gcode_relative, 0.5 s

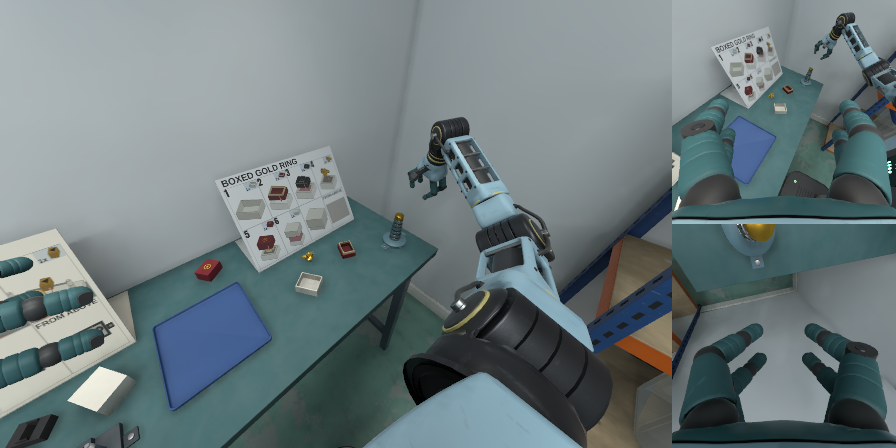R 412 -721 187, 25 -30 -92, 95 -9 29, 42, tips 19 -29 131, 19 29 131, -19 29 131, -19 -29 131. L 368 56 391, 32 -86 -40, -89 -41 17, 112, tips 19 66 131, 19 -66 131, -19 -66 131, -19 66 131. Base. Camera 117 -60 564, 58 -52 -63, -67 -74 0

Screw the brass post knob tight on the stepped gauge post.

M2
